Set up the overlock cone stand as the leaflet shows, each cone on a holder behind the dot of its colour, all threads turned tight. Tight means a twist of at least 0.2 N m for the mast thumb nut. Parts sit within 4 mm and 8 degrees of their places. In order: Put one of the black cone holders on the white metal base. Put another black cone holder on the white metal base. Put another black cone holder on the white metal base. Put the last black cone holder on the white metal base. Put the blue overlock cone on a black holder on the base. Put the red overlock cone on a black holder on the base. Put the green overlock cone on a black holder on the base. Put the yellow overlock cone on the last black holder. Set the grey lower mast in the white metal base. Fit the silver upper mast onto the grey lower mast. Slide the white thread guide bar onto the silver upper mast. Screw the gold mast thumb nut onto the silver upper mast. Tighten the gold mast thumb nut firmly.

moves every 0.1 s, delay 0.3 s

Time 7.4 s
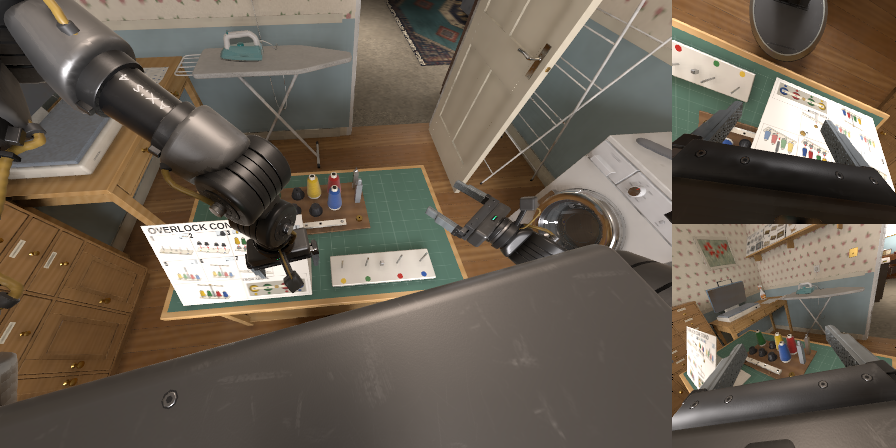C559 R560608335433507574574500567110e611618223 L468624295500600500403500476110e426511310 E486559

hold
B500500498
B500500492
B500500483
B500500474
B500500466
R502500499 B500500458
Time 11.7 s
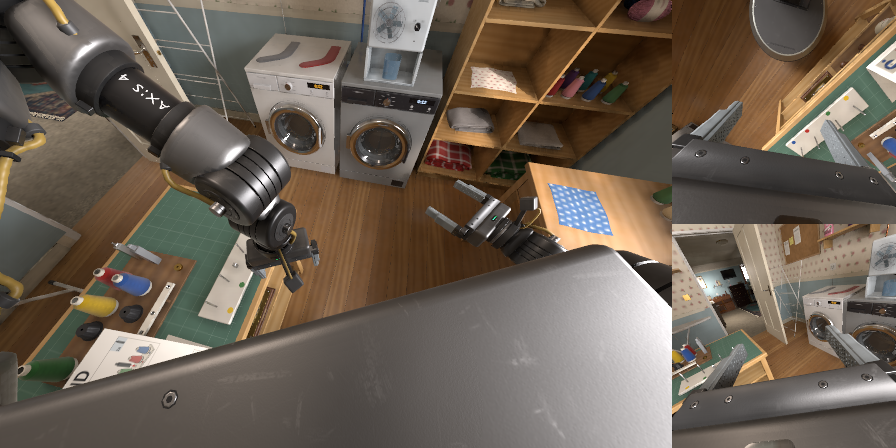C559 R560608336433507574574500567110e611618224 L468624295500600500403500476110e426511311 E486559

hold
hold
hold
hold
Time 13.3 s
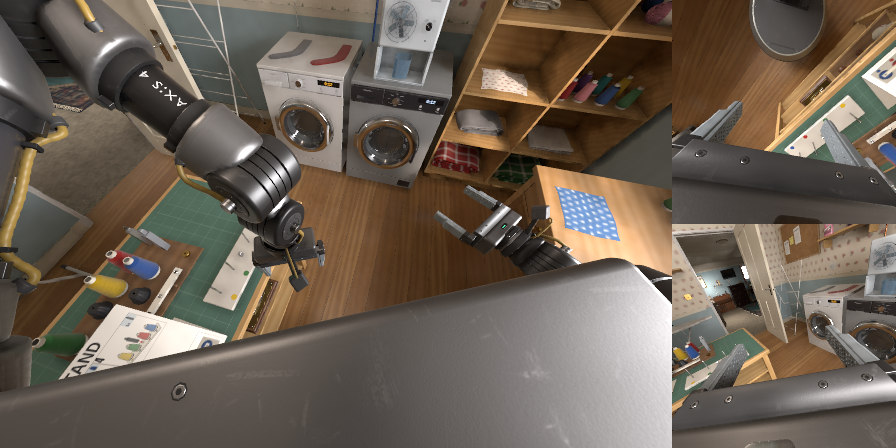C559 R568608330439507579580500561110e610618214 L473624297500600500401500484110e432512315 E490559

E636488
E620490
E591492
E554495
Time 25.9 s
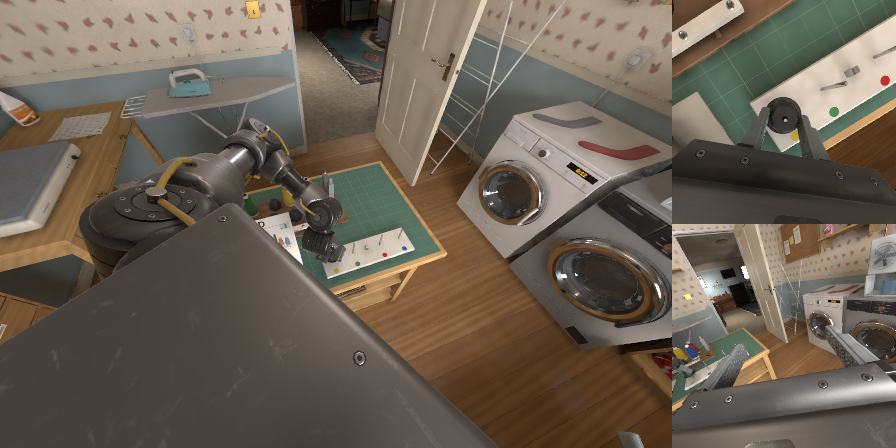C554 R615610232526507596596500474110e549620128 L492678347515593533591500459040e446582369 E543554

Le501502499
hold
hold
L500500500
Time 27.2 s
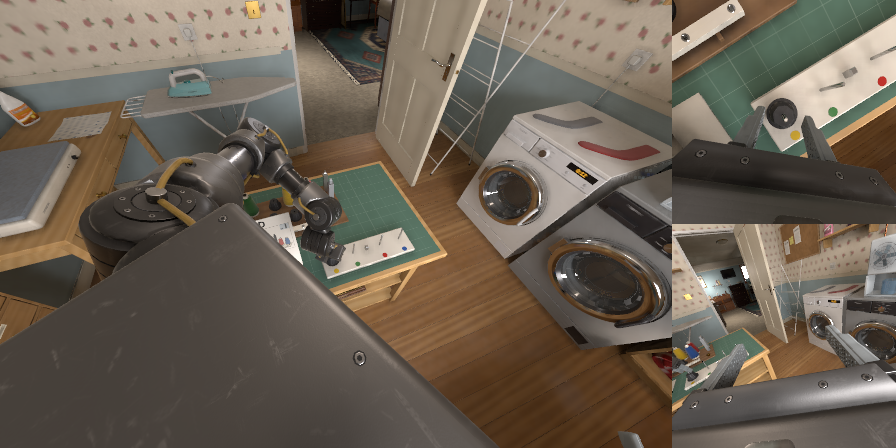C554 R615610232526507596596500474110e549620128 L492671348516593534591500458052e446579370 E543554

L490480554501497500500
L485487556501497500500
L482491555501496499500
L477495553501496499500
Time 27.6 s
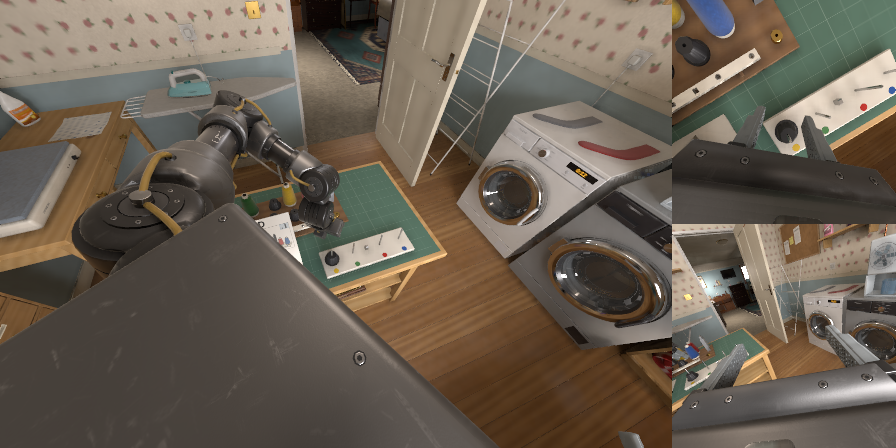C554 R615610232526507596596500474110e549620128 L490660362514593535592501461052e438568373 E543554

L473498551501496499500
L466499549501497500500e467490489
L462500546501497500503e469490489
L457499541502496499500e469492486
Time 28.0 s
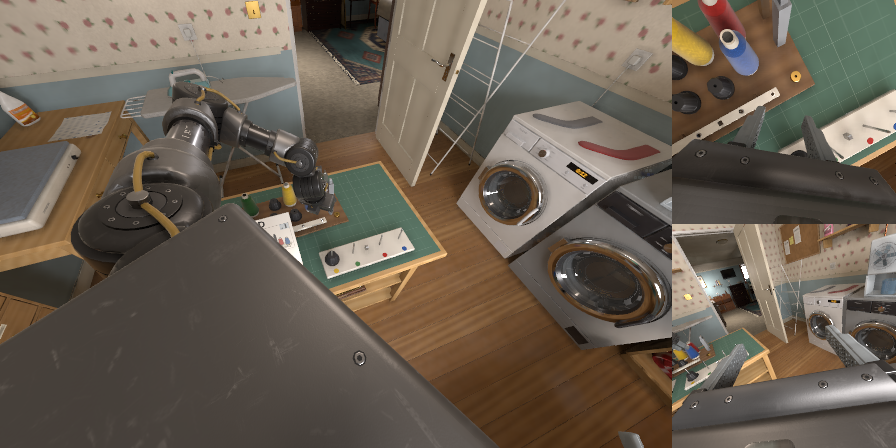C554 R615610232526507596596500474110e549620128 L483657383513592536594501465052e421563370 E543554

L454500536502496499500e469494485
L450499530501496499500
L448499526501497499500
L446499522501497500500
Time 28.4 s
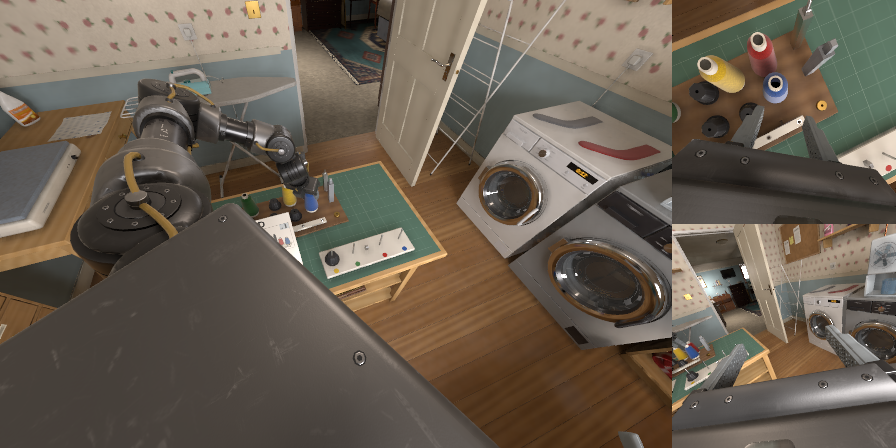C554 R615610232526507596596500474110e549620128 L468657401511592538595501470055e409559365 E543554

L445500518501497500500
L447503513501497500500
L450505509501497500500
L461507506501498500500
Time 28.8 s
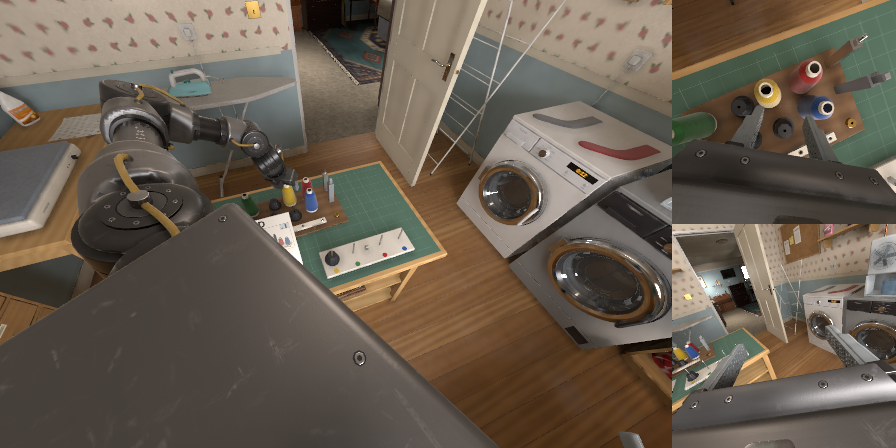C554 R615610232526507596596500474110e549620128 L447657411510591539597500474055e397557359 E543554

L474507503
L486505501501499500500
hold
hold
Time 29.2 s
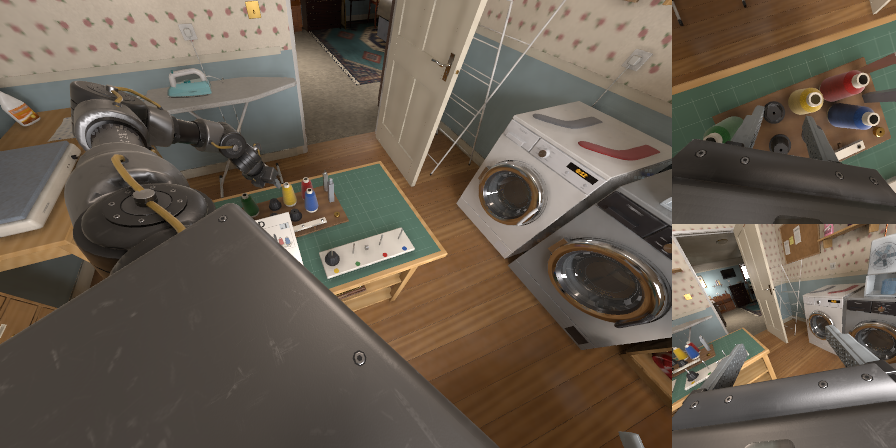C554 R616610232526507596596500474110e549620128 L430659415509591541597500477055e390555353 E543554

hold
L500511500
L500524500
L500539499
L501546500
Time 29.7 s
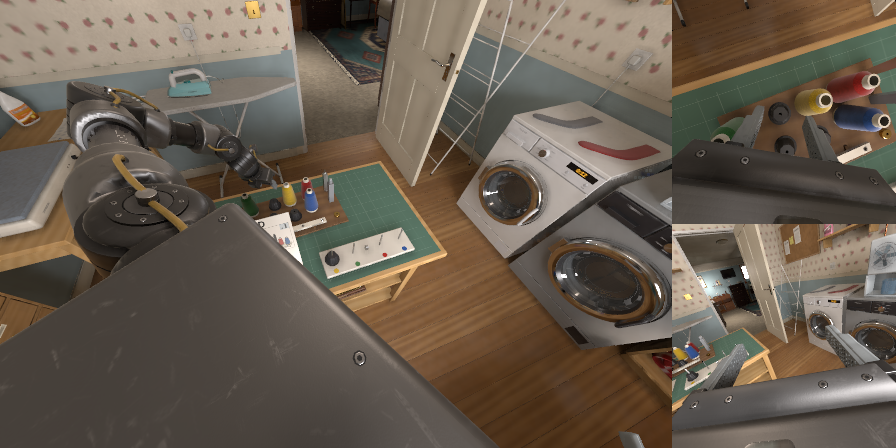C554 R615610232526507596596500474110e549620128 L427660415509591541597500478055e388555352 E543554

L501545499
L501540499e523522512
L500529499e519516509
L500519500
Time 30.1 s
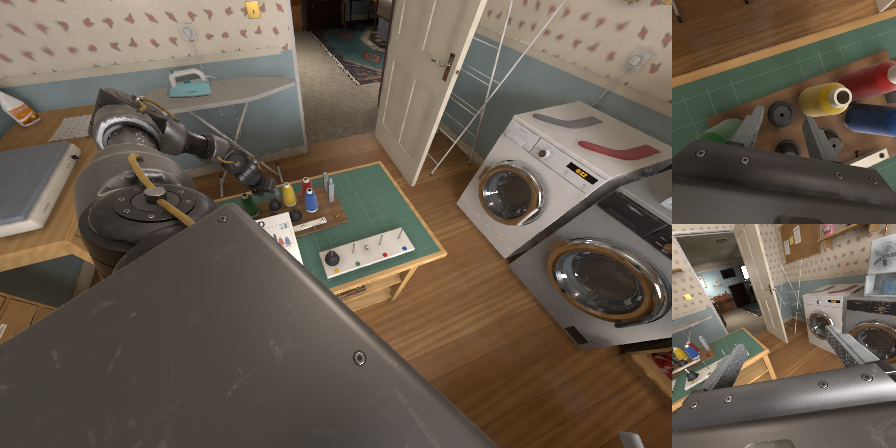C554 R615610232526507596596500474110e549620128 L427675415509591541597500478055e397563357 E543554

L500510500
hold
L500500500
L500499500500500500472
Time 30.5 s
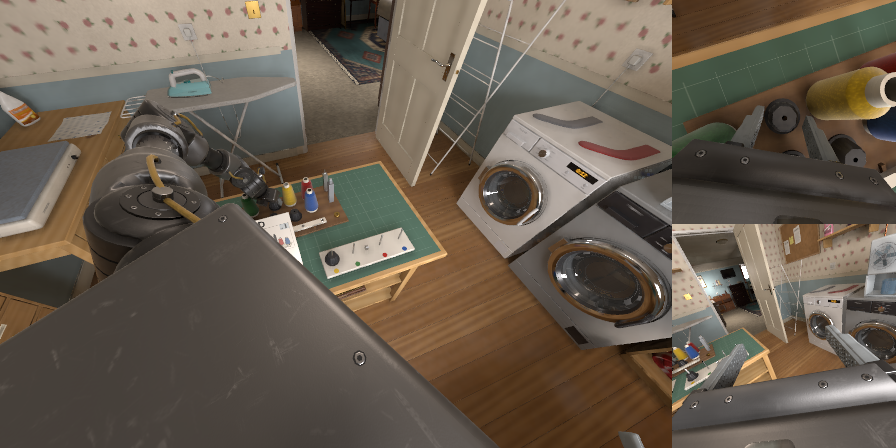C554 R615610232526507596596500474110e549620128 L428686415509591541597500478055e402568360 E543554

hold
hold
hold
hold
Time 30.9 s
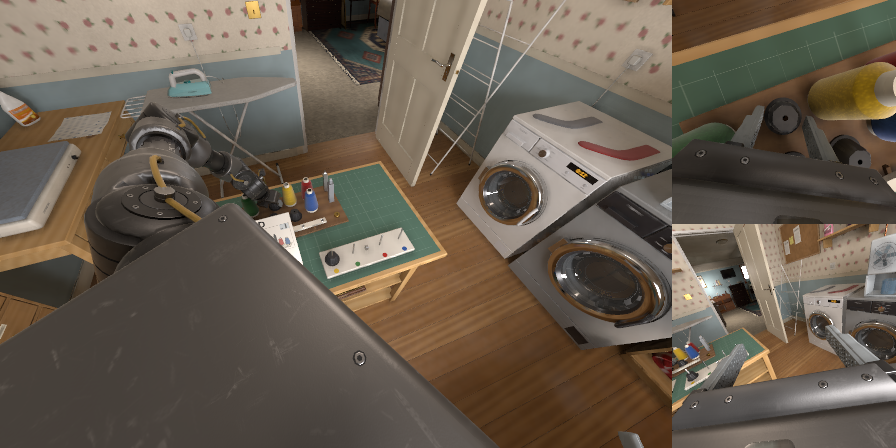C554 R615610232526507596596500474110e549620128 L428687415509591541597500478055e403569360 E543554

hold
L500488500
L500474500
L500457500
L502448498
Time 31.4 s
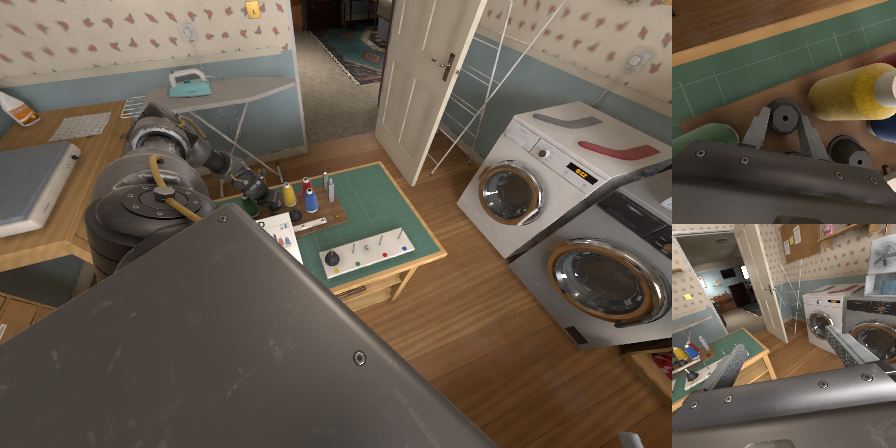C554 R615610232526507596596500474110e549620128 L428687415509591541597500478039e403569360 E543554

L509444495500501499500
L519447491499503500500
L532456486499505500500
L543466481499507500500
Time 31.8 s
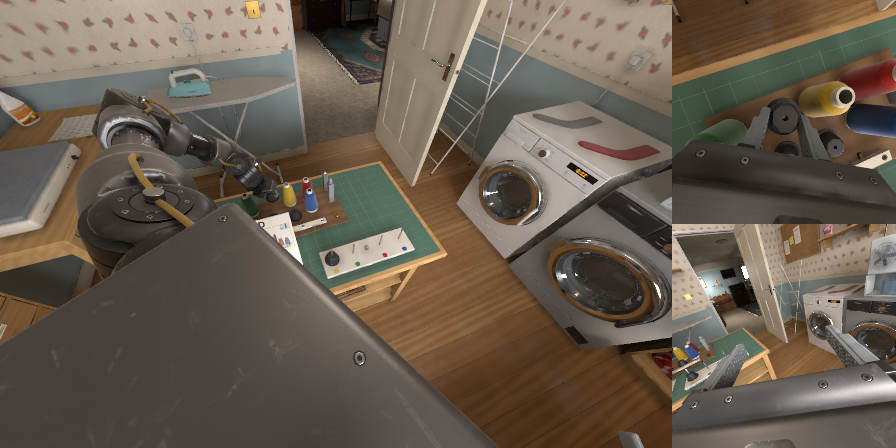C554 R615610232526507596596500474110e549620128 L428670414509590542597500478039e395560356 E543554

L551478477500508500500
L554485476500508500500
L556492475500508500500
L556497475499509500500
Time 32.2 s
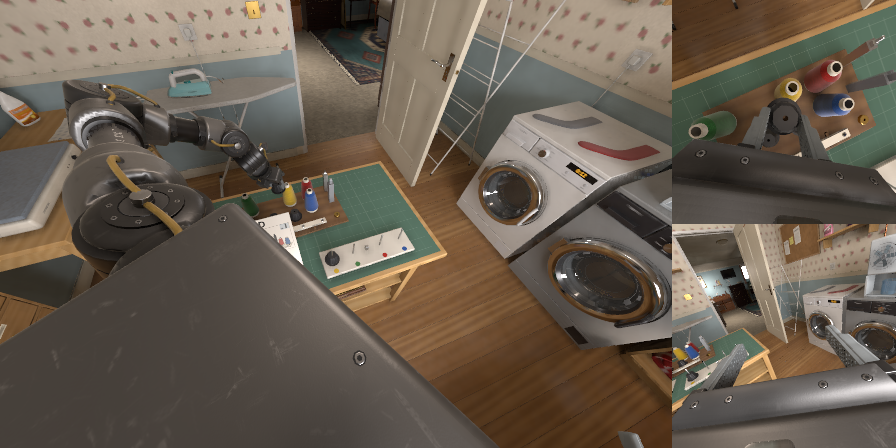C554 R615610232526507596596500474110e549620128 L441653408512591540596500471039e389554352 E543554

L557500474500509500500e533506522
L557500474500509500500e537505523
L556500474500509500500e542503523
L556500474499509500500e546506521
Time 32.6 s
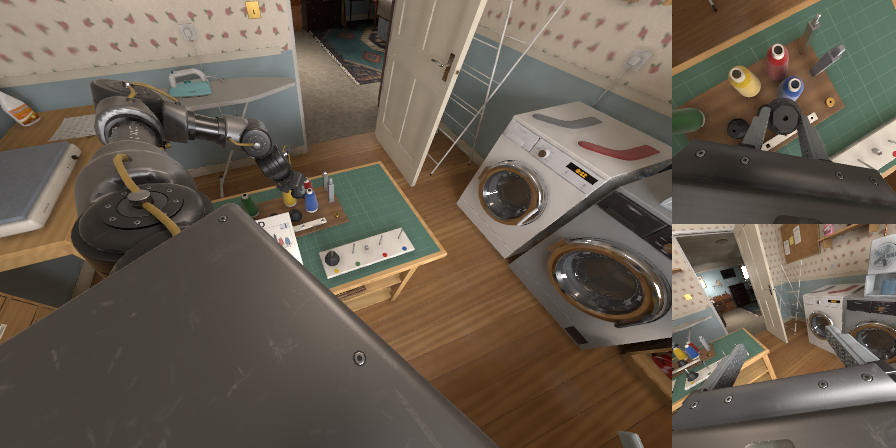C554 R615610232526507596596500474110e549620128 L465650397518591538591500458039e399557360 E543554

L555500474500508500500e548506520
L556500474500508500500
L555500474500509500500
L556500474500509500500
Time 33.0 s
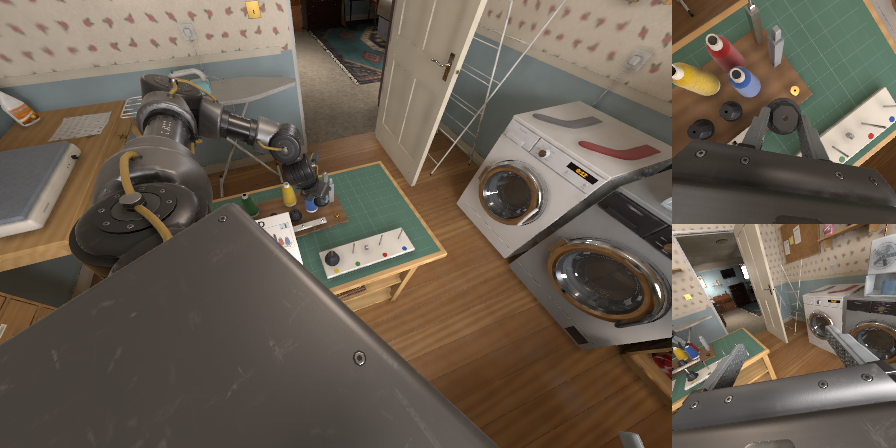C554 R615610232526507596596500474110e549620128 L485650388521591536586500449039e412558367 E543554

L555501474500508500500
L556503474500508500500
L554509474500508500500e559509502
L552517475500509500500
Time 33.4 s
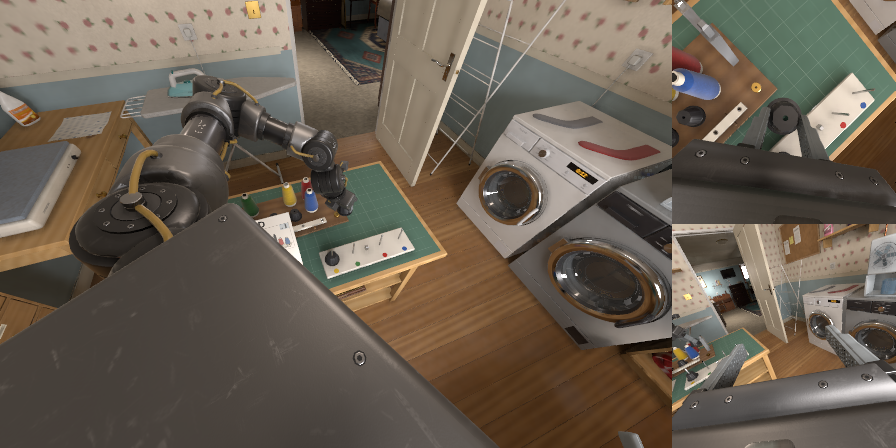C554 R615610232526507596596500474110e549620128 L506650377525591534580500440039e432561373 E543554

L547525478500508500500
L540530481500506500500
L529527486500504499500
L518521491500503499500
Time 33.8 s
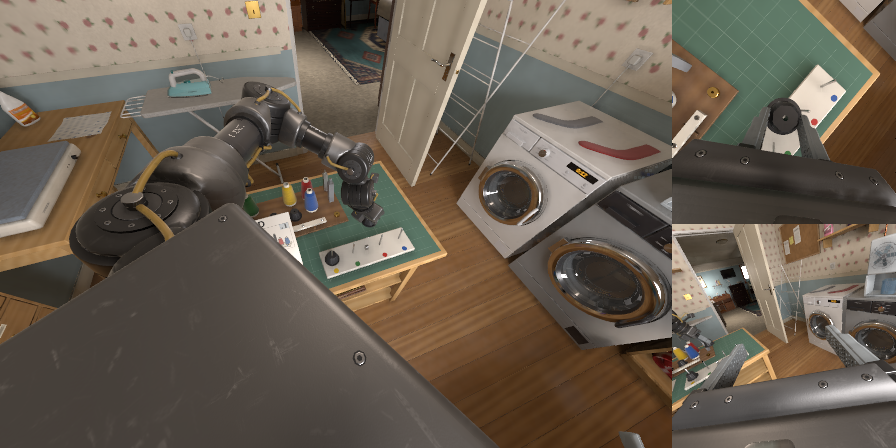C554 R615610232526507596596500474110e549620128 L527655368529591531572501431039e455564374 E543554

L508511496
hold
hold
hold
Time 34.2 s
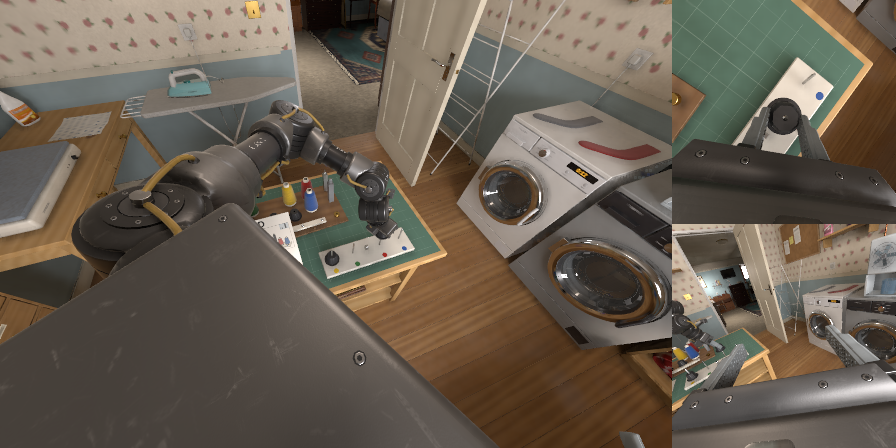C554 R615610232526507596596500474110e549620128 L538665362530591529569500427039e467573371 E543554

hold
L499501500
L499503501
L499504501
L500504501
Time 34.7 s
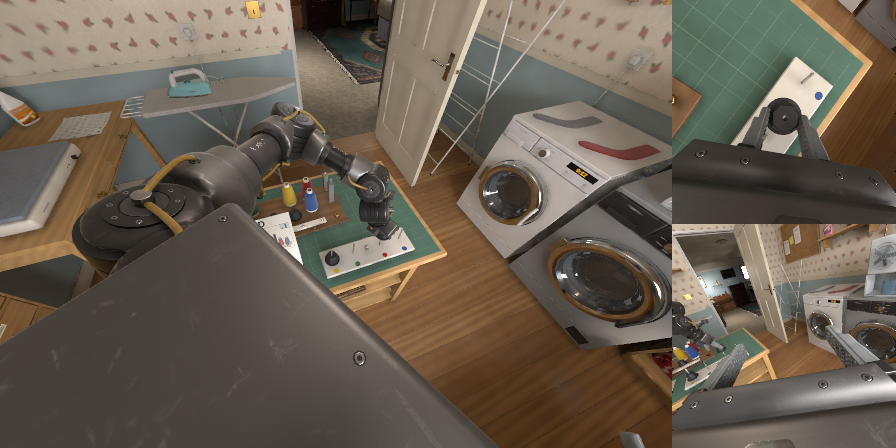C554 R615610232526507596596500474110e549620128 L538665362531591529568500427039e468573370 E543554

L500505500
L500505500
L500504500
hold
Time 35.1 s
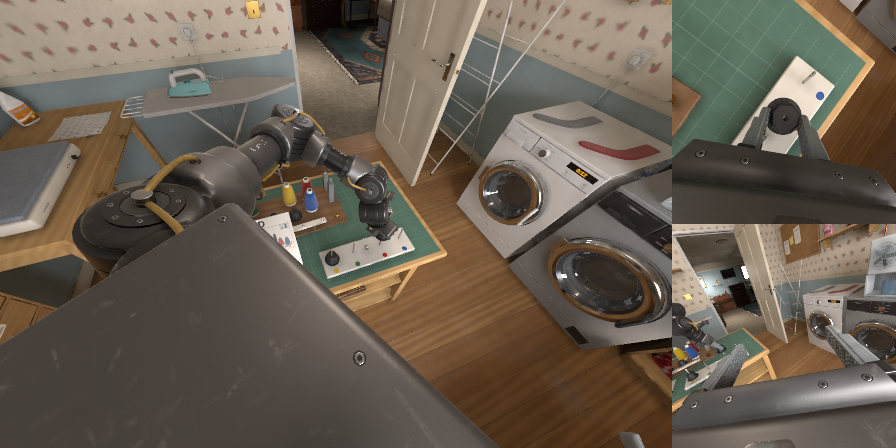C554 R615610232526507596596500474110e549620128 L538667363531591529568500427039e467574370 E543554

hold
hold
L500508500
L500517500
L500527500
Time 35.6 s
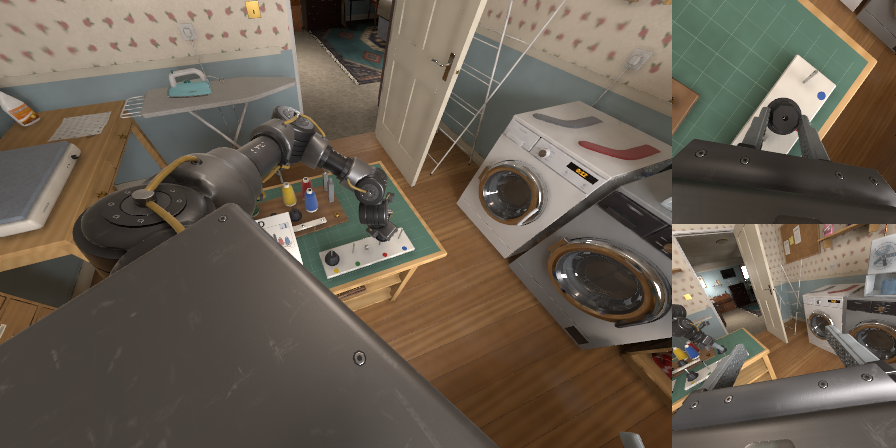C554 R615610232526507596596500474110e549620128 L538668363531591529568500427039e467575370 E543554

L500530500e503516494
L500527500501500499500e503514494
L500521500
L500515500
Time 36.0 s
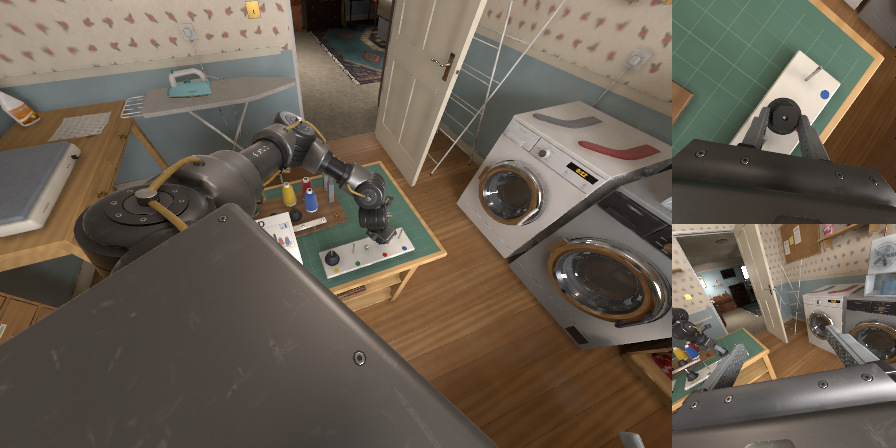C554 R615610232526507596596500474110e549620128 L538675363530591529568500427039e468581368 E543554

L500510500500500500513
hold
hold
hold
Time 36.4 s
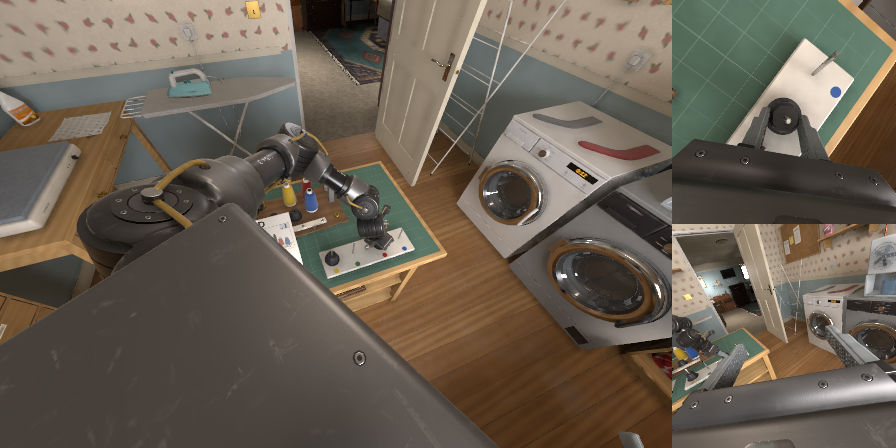C554 R615610232526507596596500474110e549620128 L538683363531590530568500427039e469584367 E543554

hold
hold
L500488500
L499474500
L495458502500499500500
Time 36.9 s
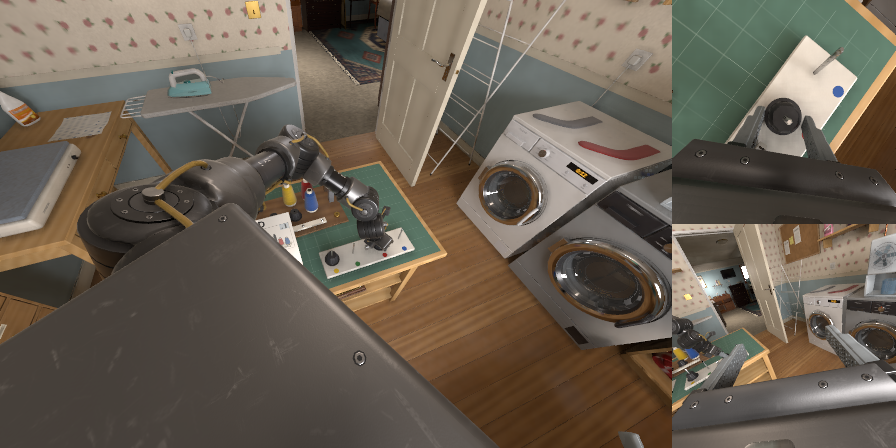C554 R615610232526507596596500474110e549620128 L538684363531590530568500427052e469585366 E543554

L487452506500497500500
L470461513500493500500
L453478520500490501500e461480510
L442491525499487501500e452485507
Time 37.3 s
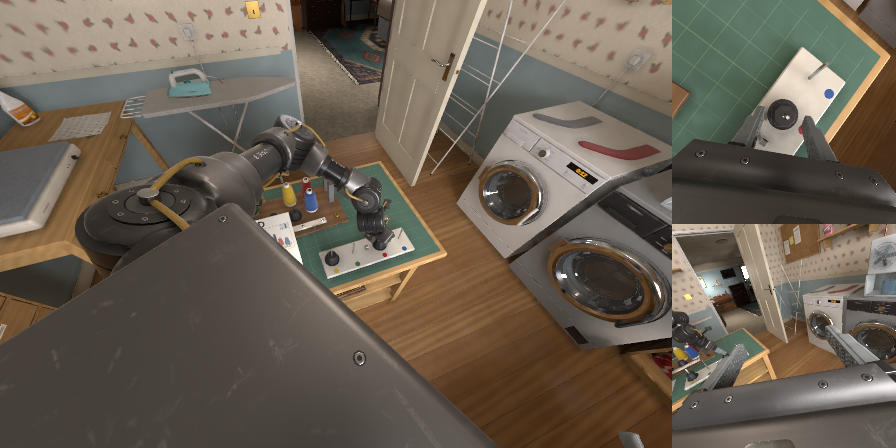C554 R615610232526507596596500474110e549620128 L537673363531590530569500428052e467580368 E543554

L441495526499487500500
L440497525500486500500
L441497524500487500500
L442496525500487500500
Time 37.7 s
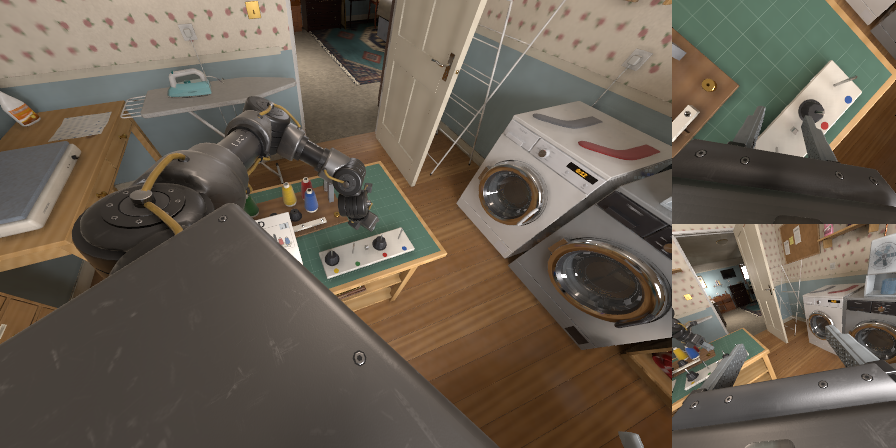C554 R615610232526507596596500474110e549620128 L519664371526590534578500438052e453571373 E543554

L441496525500487501500
L441496525500487500500e453486489
L440496525500487500503
L440496525500486500500
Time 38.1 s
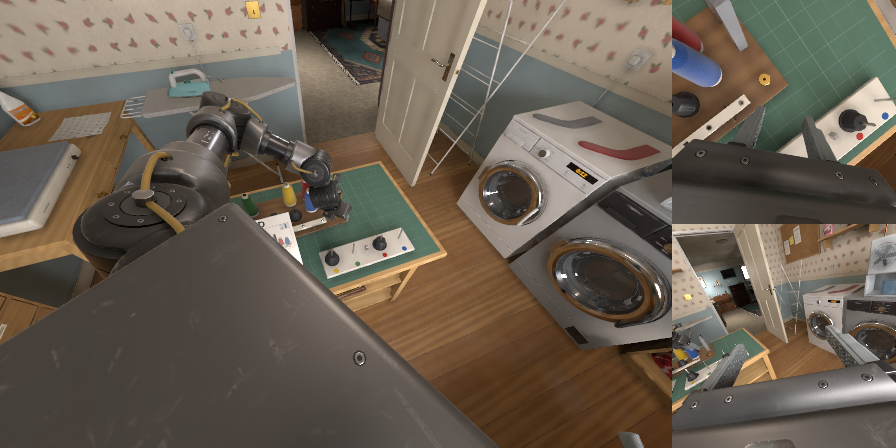C554 R615610232526507596596500474110e549620128 L493663382519590538589500455052e427567371 E543554

L442496524500486500500
L443496523500487500500
L447496522500488500500
L458497518500491500500
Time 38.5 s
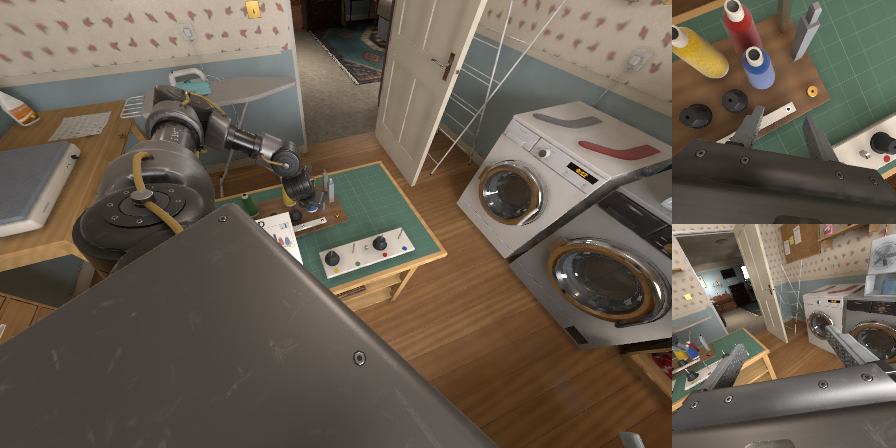C554 R615610232526507596596500474110e549620128 L470661392512591541596500472055e409562365 E543554

L470498512500494500500
L485499506500497501500
hold
hold
